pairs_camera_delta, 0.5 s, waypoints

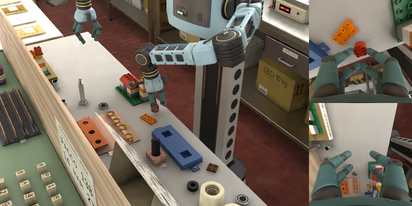R -279 -274 1638, 2 82 57, 88 -28 38, 40, tips 19 -28 131, 19 28 131, -19 27 131, -19 -27 131. L 20 6 1494, 22 80 56, -1 -57 82, 25, tips 19 19 130, 19 -21 131, -19 -5 125, -19 5 125. Base. Camera 899, -2 -82 -57

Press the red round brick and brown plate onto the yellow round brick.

R: position x=+0 y=+0 z=+0 grip=-1 thumb thumb_x=+0 thumb_y=+0 thumb_z=+0 index index_x=+0 index_y=+0 index_z=+0 middle middle_x=+0 middle_y=+1 middle_z=+0 ring ring_x=+0 ring_y=+0 ring_z=+0 | L: position x=+50 y=+15 z=-92 rotation rx=+0.1 ry=+9.7 rz=+6.1 grip=-15 thumb thumb_x=+0 thumb_y=-28 thumb_z=-13 index index_x=+0 index_y=+42 index_z=-25 middle middle_x=+0 middle_y=+22 middle_z=-15 ring ring_x=+0 ring_y=-23 ring_z=-15
